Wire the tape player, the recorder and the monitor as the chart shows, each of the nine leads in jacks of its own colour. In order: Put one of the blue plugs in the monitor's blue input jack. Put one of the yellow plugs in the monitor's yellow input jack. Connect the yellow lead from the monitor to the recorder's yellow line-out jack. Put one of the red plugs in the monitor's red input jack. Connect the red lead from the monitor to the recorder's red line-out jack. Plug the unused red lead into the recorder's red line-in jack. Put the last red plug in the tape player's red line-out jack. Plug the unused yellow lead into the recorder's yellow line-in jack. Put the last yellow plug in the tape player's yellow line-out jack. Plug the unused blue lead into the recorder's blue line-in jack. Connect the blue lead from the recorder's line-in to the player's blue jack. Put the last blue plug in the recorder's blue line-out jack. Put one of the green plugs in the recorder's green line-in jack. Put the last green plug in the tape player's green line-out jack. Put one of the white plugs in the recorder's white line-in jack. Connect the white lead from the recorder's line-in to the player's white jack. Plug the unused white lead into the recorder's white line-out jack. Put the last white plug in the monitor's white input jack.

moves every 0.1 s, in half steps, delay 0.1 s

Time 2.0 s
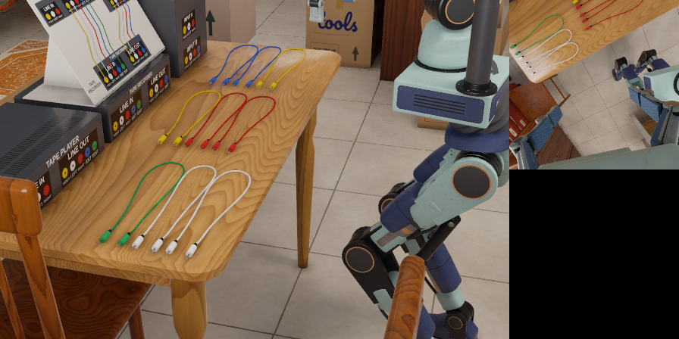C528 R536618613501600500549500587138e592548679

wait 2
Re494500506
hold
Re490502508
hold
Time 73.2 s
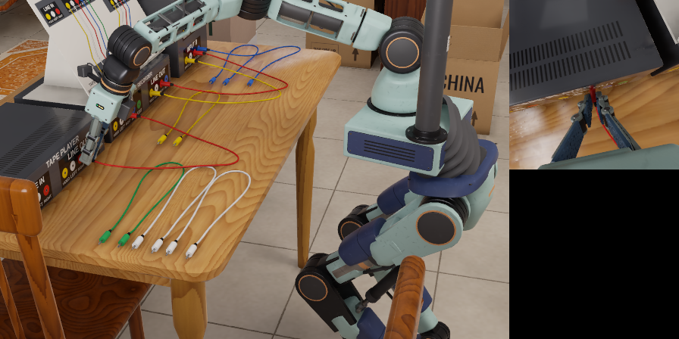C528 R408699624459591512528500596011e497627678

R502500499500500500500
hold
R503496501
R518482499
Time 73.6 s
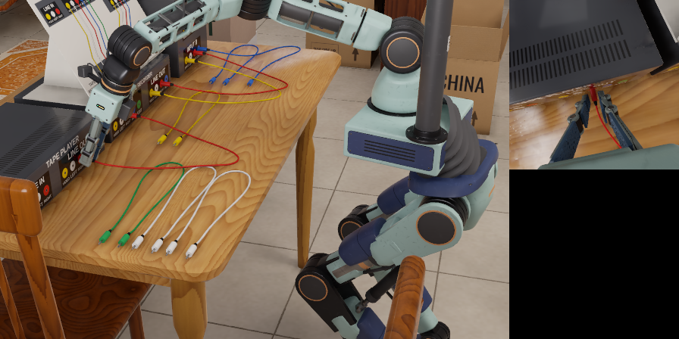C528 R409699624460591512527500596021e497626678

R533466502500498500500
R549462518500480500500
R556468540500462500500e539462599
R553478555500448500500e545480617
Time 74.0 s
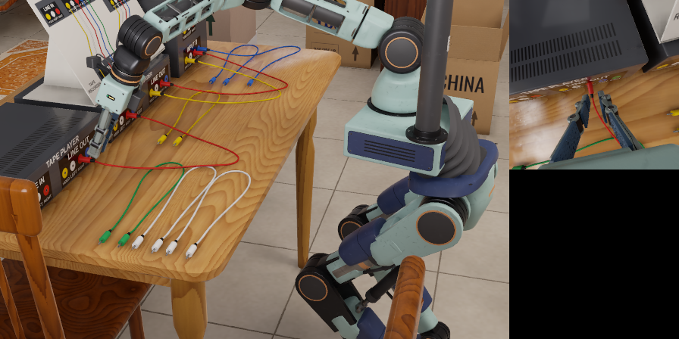C528 R417693626458591508518499598021e503618691

R546488557501440497500e546498616
R539496558501434497500e548512611
R533500555499434498500e545528601
R531502556499434498500e542538591
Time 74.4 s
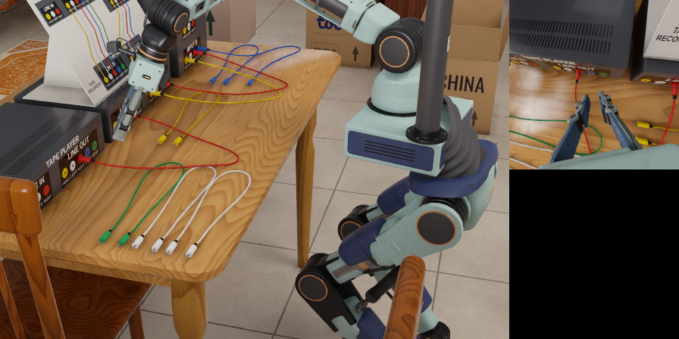C528 R426690637458591492480499598021e511618709

R527502553499436498500e536548576
R527504553499434498500e533554567
R527506553501434497500e527556553
R530508554502436499500e522554543
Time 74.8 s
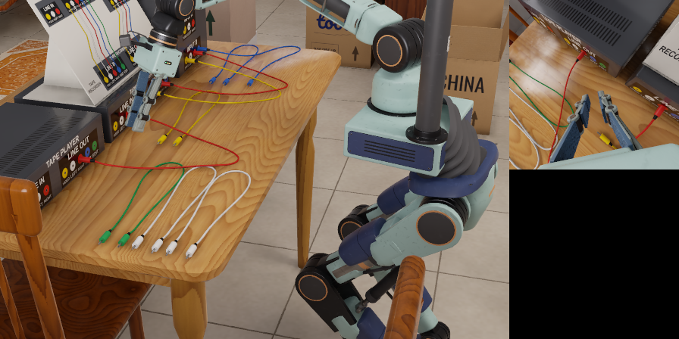C528 R432690648467591473436500577021e519627726

R532512553500436500500e517554534
R533514550500440500500e515546526
R532520546501448497500e510540517
R527520536502466499500
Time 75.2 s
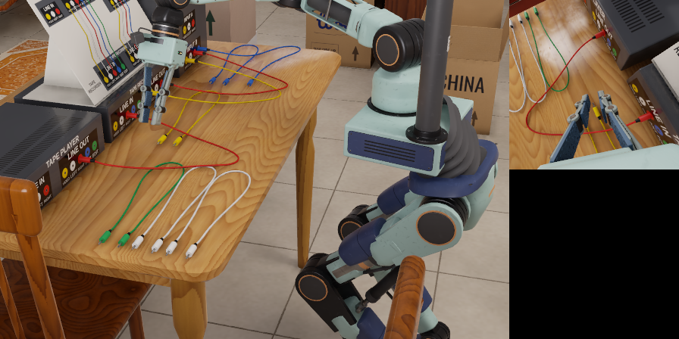C528 R440693661484590460406500535021e524641736

R520520528500482500500
R513516516502492499500
R505512504
R499506498
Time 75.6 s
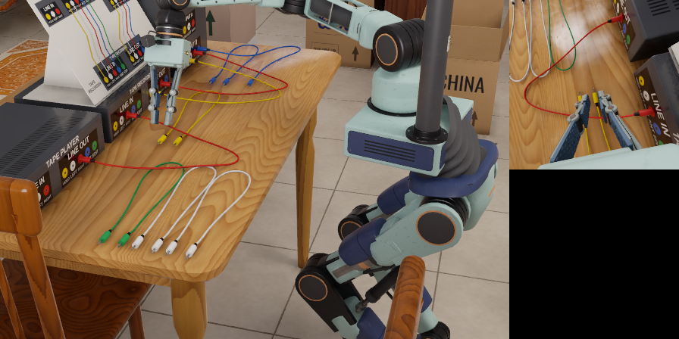C528 R444696666490591459403500523021e526643737

R500502500500500500500
hold
R500500500
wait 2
R498518501500506500500
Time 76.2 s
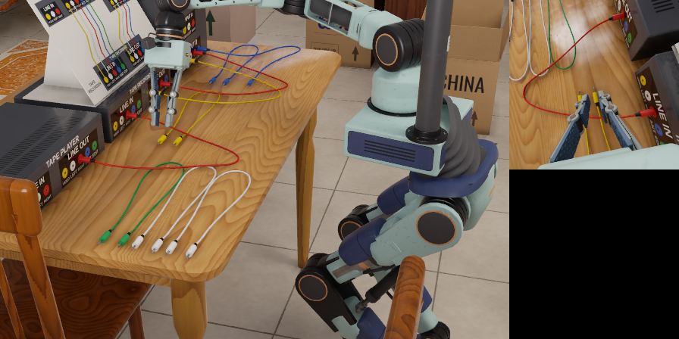C528 R444697666490591459403500523021e526643737

R499534503499510498500
R499538503
R501532502500504500500e503522505
R500524500e502518503
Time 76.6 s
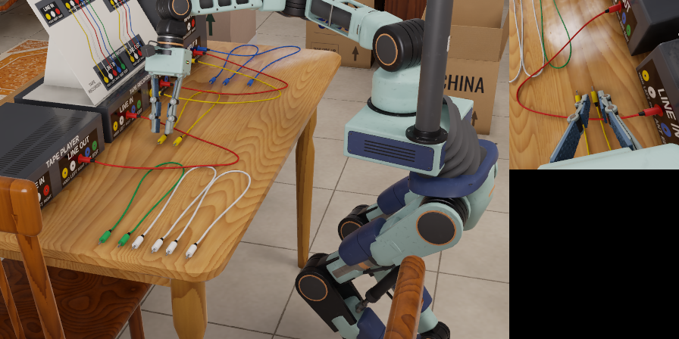C528 R443703666489591459404501528021e527647738

R500516500
R501510502
R501508502
hold
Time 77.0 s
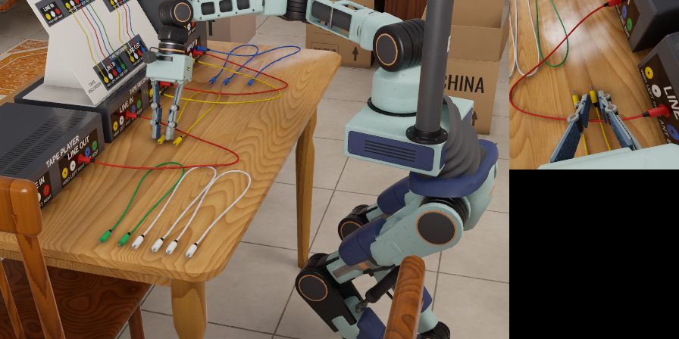C528 R444705666488590459404500528021e527648739

R501508502500498500490
R500508500500498500490
R500508500502500499490
R498508501502500499485
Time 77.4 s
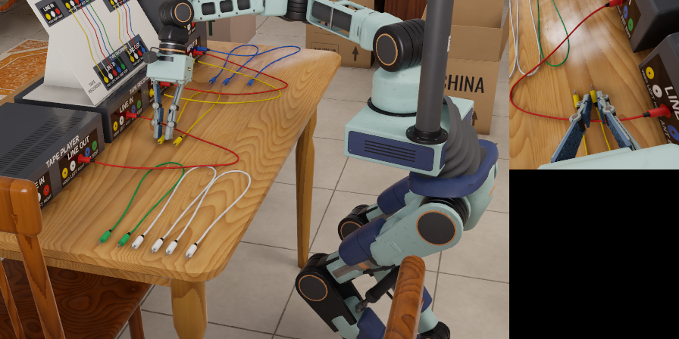C528 R444706666488590459404500528012e527648739

hold
hold
hold
hold
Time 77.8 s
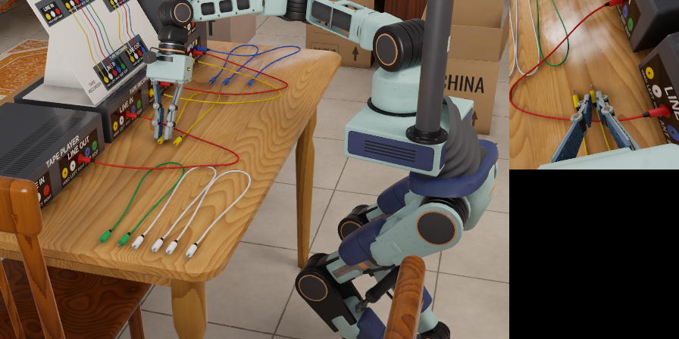C528 R444706666488590459404500528011e527648739

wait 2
R500484500500506500500
R500464500500514500500
R501452497500534500500e518460508
R500458496500552500500e524454510
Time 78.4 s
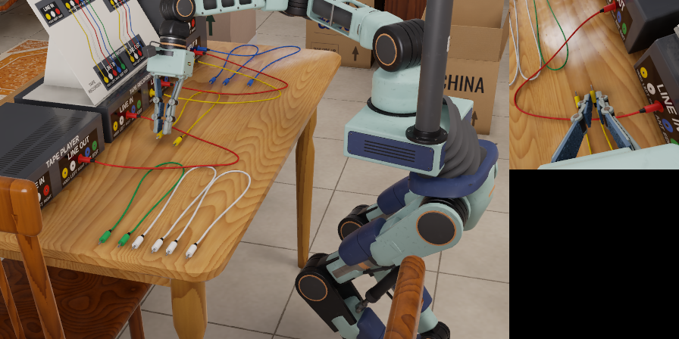C528 R444701666485591460407500536011e528645739

R495462496500562500500e524444505
R490470494498566501500e515436494
R483486491500568500500e502438483
R477498492500570500500e489442472
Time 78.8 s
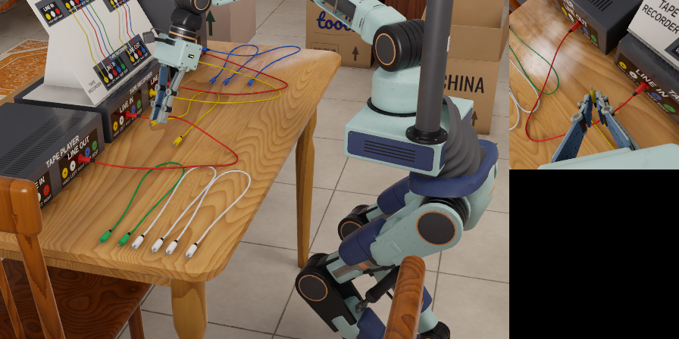C528 R442694665468591472433500574011e532633740

R473506492498568501500e480448463
R472508495498568501500e472452454
R473508497500568500500e464458447
R471508498500568500500e458466441
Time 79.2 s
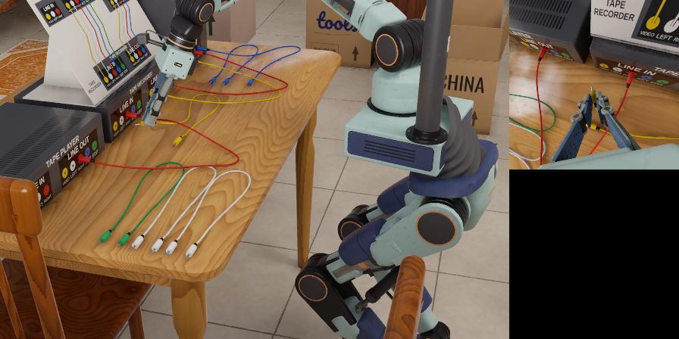C528 R436696663458591493484500599011e526619729

R470510499500564500500e456478442
R470512503500556500500e458490445
R471510505500540500500e466500459
R473510506500522500500e477508476
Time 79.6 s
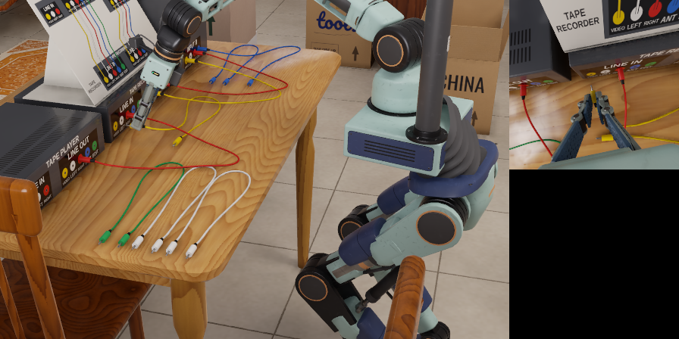C528 R429698664460591510524500597011e517617718

R480506504
R489502504499502503500
hold
R498500501
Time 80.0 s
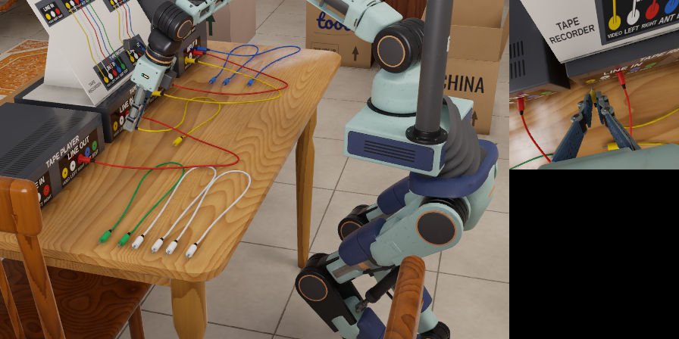C528 R426699665459591511528500596011e516618716

hold
hold
hold
R494500501502500499500
R490500503501500497500
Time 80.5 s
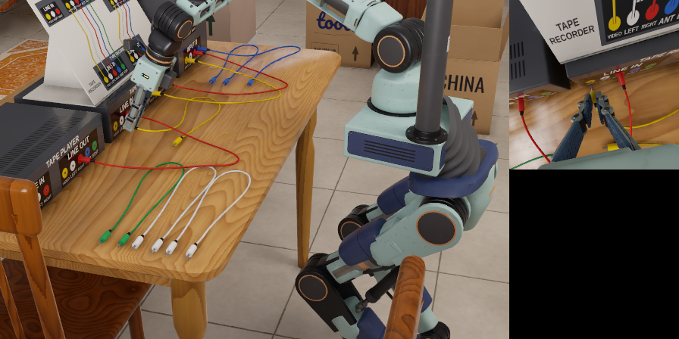C528 R426699665459591512528500596011e515618716

R488500502
R490500503
R490500503
R490500503
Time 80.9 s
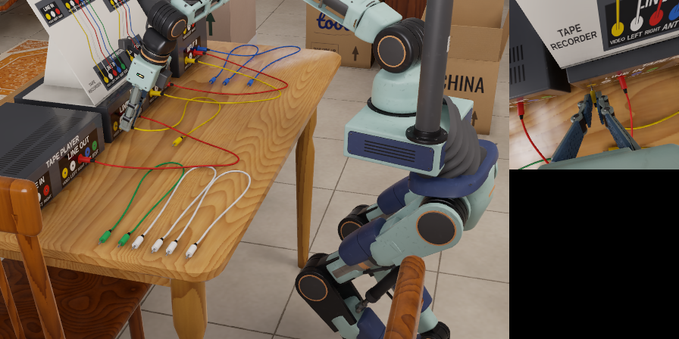C528 R424699665461591512528500596011e514619715

R492498502
R494498501501500502500
hold
hold
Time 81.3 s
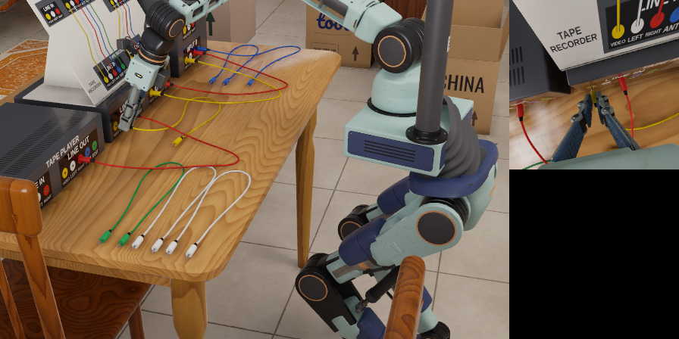C528 R423699666461591512528499596011e514619715

R488500502
R481500506
R478500505
R476500506
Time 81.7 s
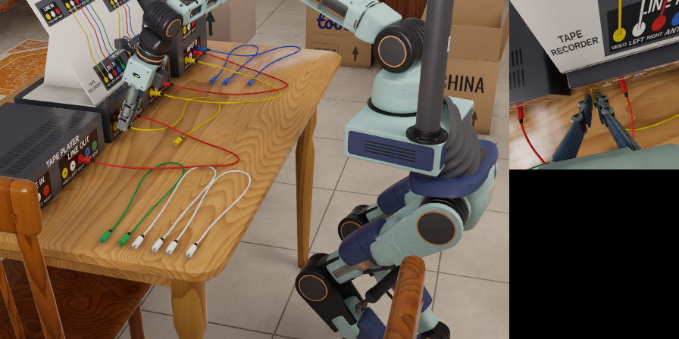C528 R422699666462592512528499596011e513620714

hold
hold
R492500502
R498500501e504502507
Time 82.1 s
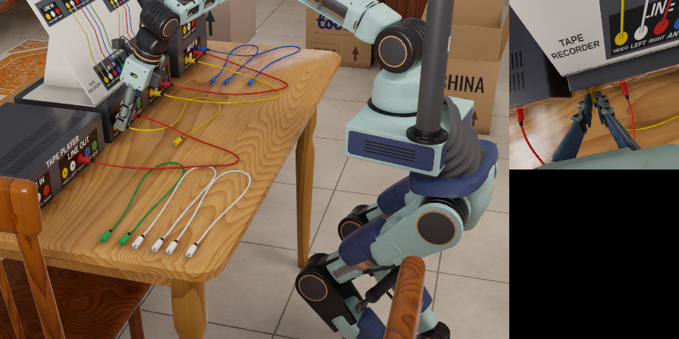C528 R421699666461592512528499596011e513620714

R502500499
R504500500
hold
R503498498
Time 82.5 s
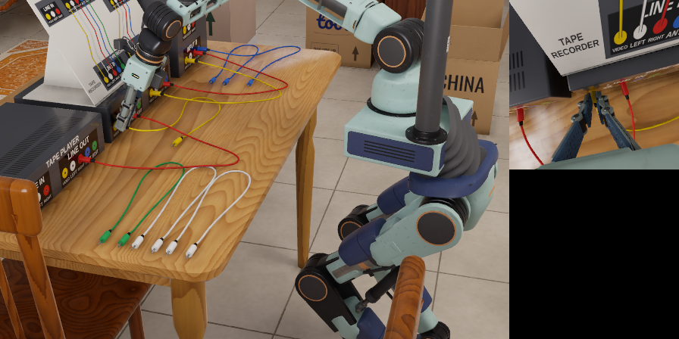C528 R421699666460591512528500596011e513620715

hold
hold
R503498498500500500510
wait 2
R503500501
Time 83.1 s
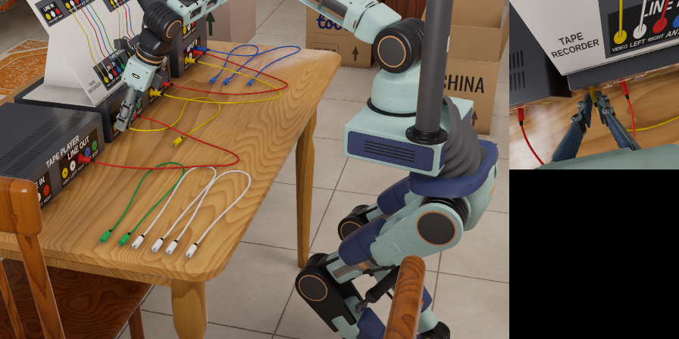C528 R421699666460591512528500596017e513620715

R511492499
R527472492
R542462488500488500500
R551466492500468500500e541482541
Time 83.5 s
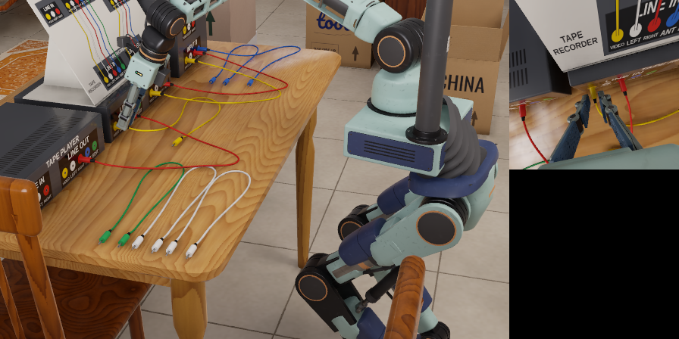C528 R425695665459591512527500596021e517615716

R551476497499450498500e549500560
R545484498499438498500e549514564
R540494498502432499500e547528563
R537500500500430500500e538540556
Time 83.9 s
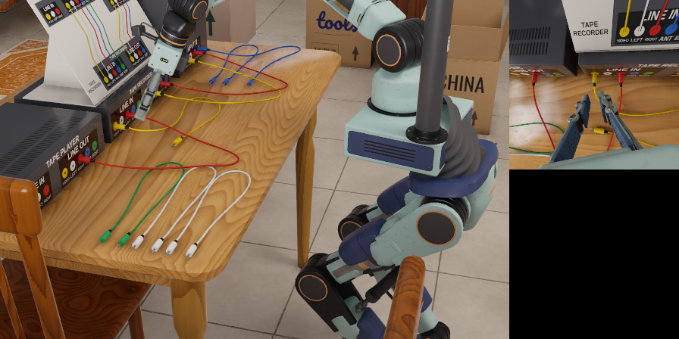C528 R434690664458591498495499600021e525616726

R534502499499432498500e530550550
R532504500499432498500e521554541
R533508498499432498500e514556533
R533510498499432498500e504558523
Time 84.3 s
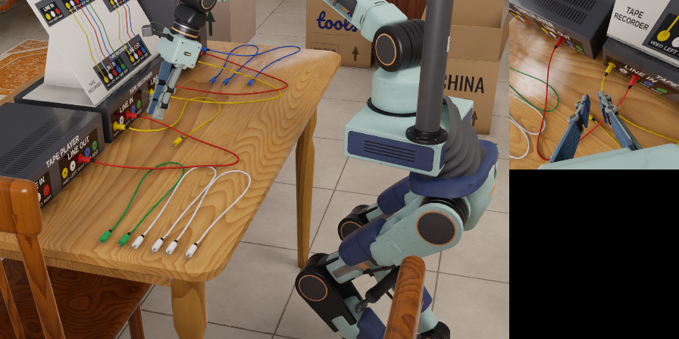C528 R443691664466591475441500580021e533628739

R533514498500434500500e500554516
R530516497500440500500e497548511
R529518495500454500500e493536504
R527520494502470499500e497524504
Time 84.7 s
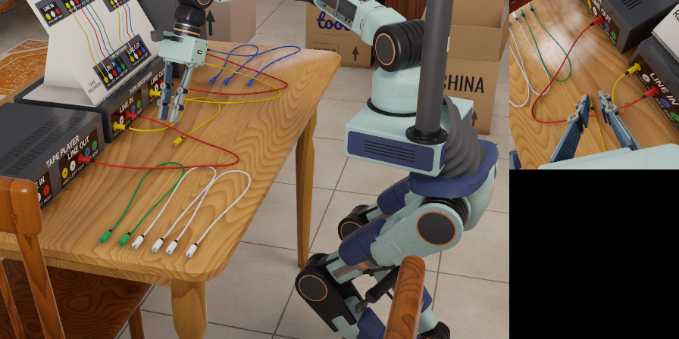C528 R450693663480590462411500546021e533639742

R520518496502484499500
R508512498
R502508499
R500504500
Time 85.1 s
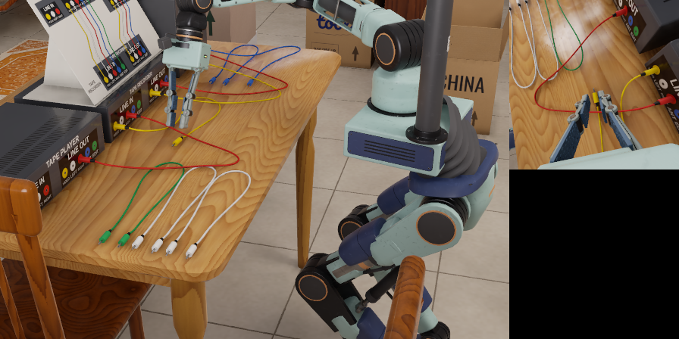C528 R453696662485591461407500536021e533641742

hold
hold
hold
R502518503500502500500
R501534506499504498500
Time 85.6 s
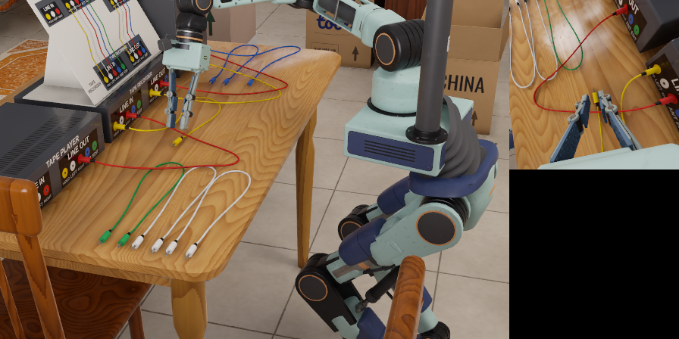C528 R453697662485591461407500536021e533641743

R500538504
R501532502
R501524502
R500518500e502516503
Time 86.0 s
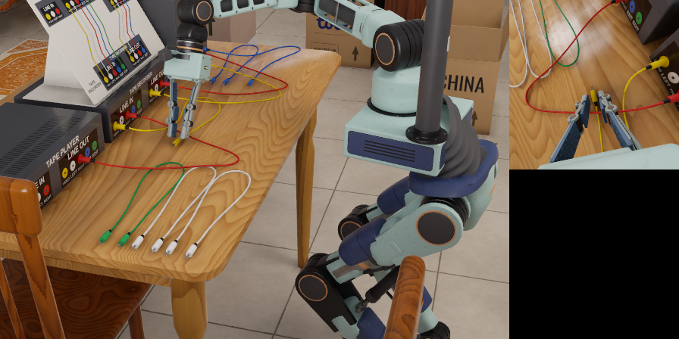C528 R454705663485591461407501538021e534644743

hold
R502508499500500500500
R502508499500500500490
R500508500500500500490
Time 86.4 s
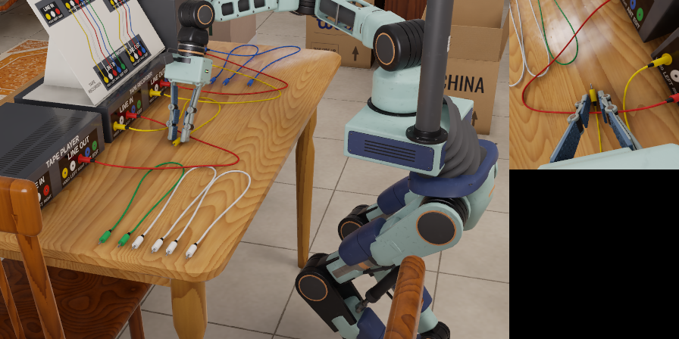C528 R454705663484590461407500538021e534645744

R499508498500500500490
R497508499502500499492
R498506501502500499494
R498506501500500500494
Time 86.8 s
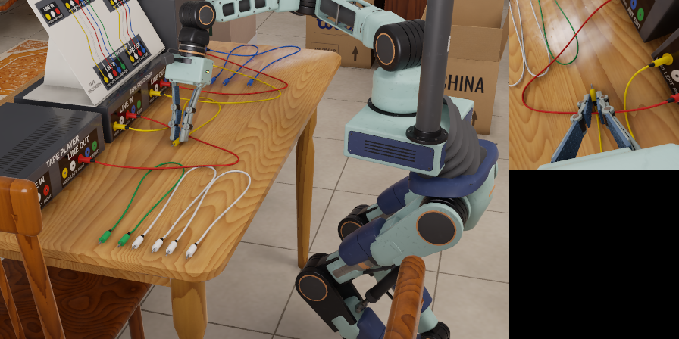C528 R454706663484591461407500538012e534645743

R498506501500500500494
hold
hold
hold
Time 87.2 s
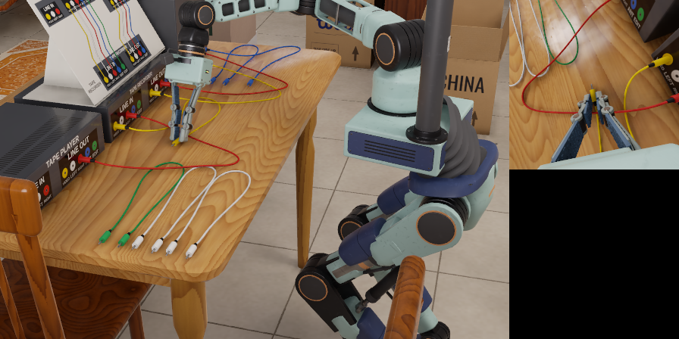C528 R454706663484591461407500538011e534645744

R499478498500504500500
R496448493500510500500
R487422468500526500500e488444482
R475418438500542500500e474430466
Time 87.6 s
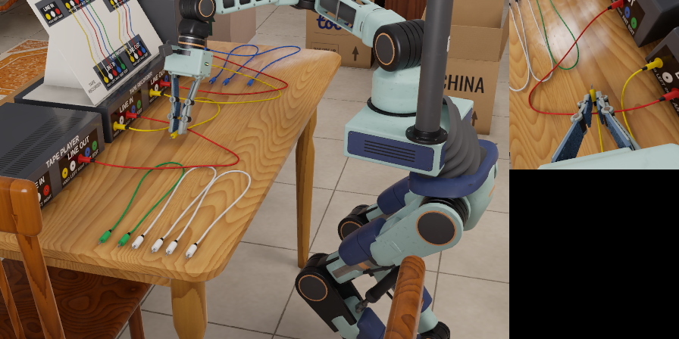C528 R452696660480591462412500547011e533638742

R461442410500556500500e453418439
R452472389500566500500e436416414
R447492381499570503500e427426394
R450498381499570503500e426440379
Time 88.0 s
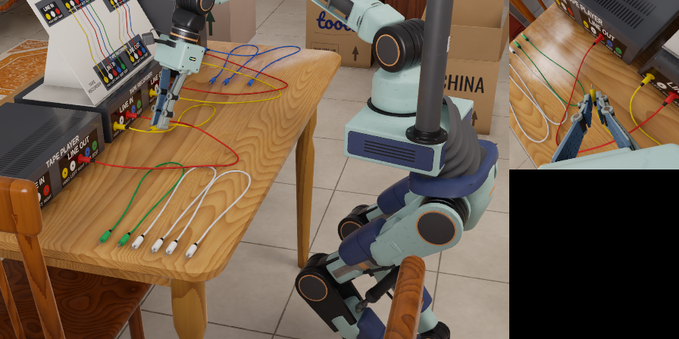C528 R443688639467591476442500581011e520621724

R449502384499572503500e427452360
R446504386499572503500e429470345
R437510391499570503500e434498336
R423520399498568501500e440524327
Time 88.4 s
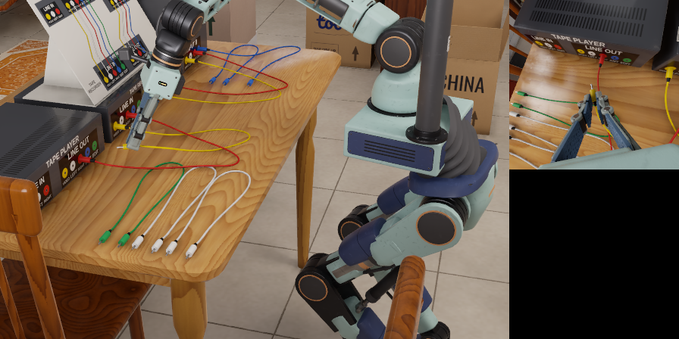C528 R431689614459591496491500600011e504615691

R413534434499558503500e454546352
R412542469499546503500e468558385
R429540496499530503500e478552423
R451532507501516502500
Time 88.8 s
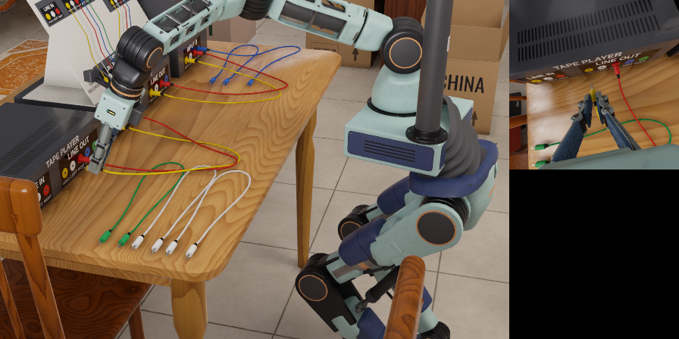C528 R413696604460591510526500597011e497626664

R472518511
R486508508501502502500
R494502506
R497502502
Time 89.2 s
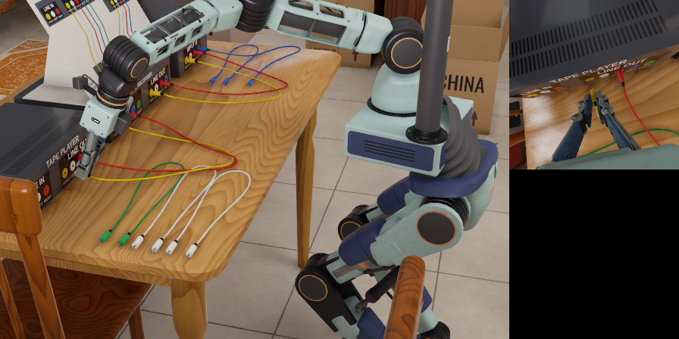C528 R409698606459591512529500596011e496628662

hold
hold
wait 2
R495500503500496500500
R490502506
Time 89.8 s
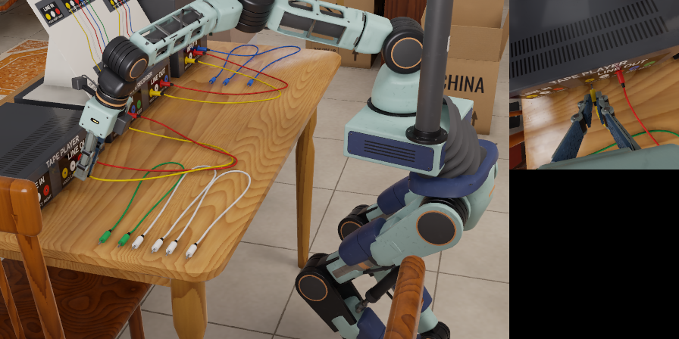C528 R409699606459591512527500596011e496629662

R488502507499498498500
R490500503
R489498501
R490500503
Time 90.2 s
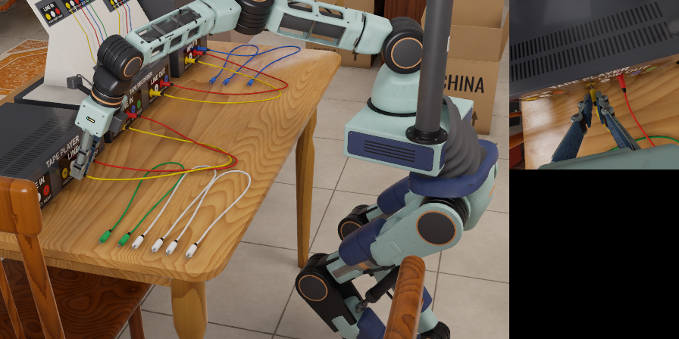C528 R406699607460591511527500596011e496630661

hold
R495500503501500502500
hold
hold
